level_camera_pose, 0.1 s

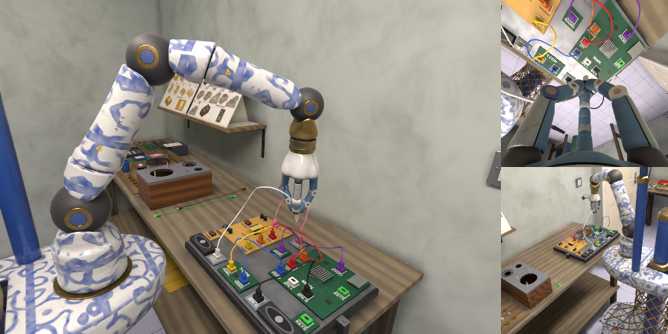R 122 322 631, 0 100 4, 73 3 -68, 2, tips 0 -9 147, 9 5 147, -6 4 146. Base. Camera 588, 1 33 95, 100 -2 0
R530580408500600504573503432002t500500500i500500500m500500500 B500500500

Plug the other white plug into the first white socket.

R531593404500600501571501430000t500501499i498499500m501499499
